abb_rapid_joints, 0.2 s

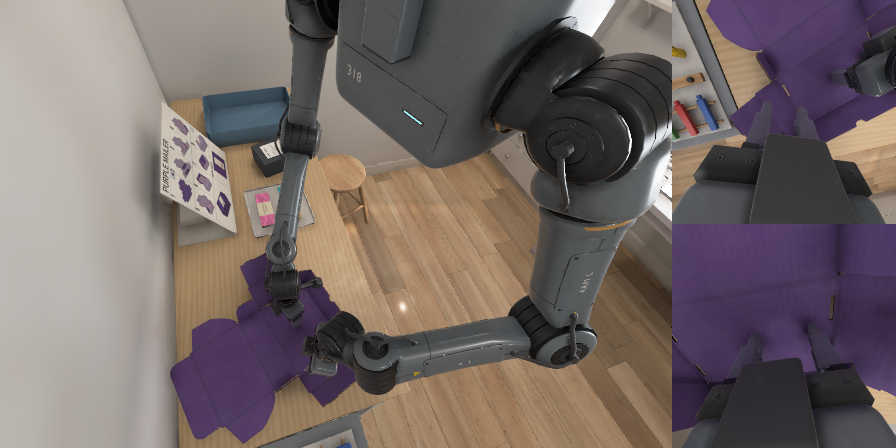R joints 5 4 -49 64 -14 -63 61, 296 -14 15, 0 0 -100, 0 -100 0, 66. L joints -7 28 -27 104 -49 -59 40, 326 156 149, 17 -16 -97, -69 -73 0, 35. Torso joints 703. Base. Camera 423 295 930, -38 -44 -81, -80 60 6
T_ROB_R: MoveAbsJ [5.0,3.7,-48.9,63.6,-13.9,-63.3,61.0], vmax, fine, tool0;
T_ROB_R: g_MoveTo 66.0;
T_ROB_L: MoveAbsJ [-7.1,28.2,-27.3,103.5,-49.1,-59.0,39.6], vmax, fine, tool0;
T_ROB_L: g_MoveTo 35.0;
Set_torso [703.1];
Set_base [0.0,0.0,0.0];

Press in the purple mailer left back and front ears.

T_ROB_R: MoveAbsJ [5.3,3.4,-49.5,61.6,-13.4,-61.8,60.8], vmax, fine, tool0;
T_ROB_R: g_MoveTo 66.4;
T_ROB_L: MoveAbsJ [1.4,24.6,-28.5,93.2,-56.7,-57.0,34.9], vmax, fine, tool0;
T_ROB_L: g_MoveTo 65.0;
Set_torso [702.3];
Set_base [0.0,0.1,0.0];
